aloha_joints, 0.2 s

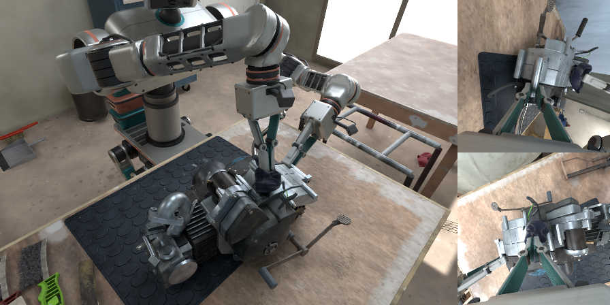R joints 135 16 -91 49 -130 120 3, 808 -218 223, 25 -7 -97, -20 -98 2, 2. L joints 98 8 -49 53 -106 86 5, 780 -69 115, 4 -85 -52, -9 -52 85, 17. Torso joints 131. Camera 1092 -624 654, -54 55 -64, 69 72 3
[1.706, 0.132, -0.858, 0.931, -1.846, 1.497, 0.093, 0.12, 2.355, 0.277, -1.589, 0.856, -2.265, 2.102, 0.049, 0.01, 0.131]

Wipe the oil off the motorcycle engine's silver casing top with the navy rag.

[1.707, 0.135, -0.856, 0.936, -1.845, 1.495, 0.075, 0.00, 2.362, 0.317, -1.584, 0.951, -2.262, 2.122, 0.095, 0.00, 0.130]
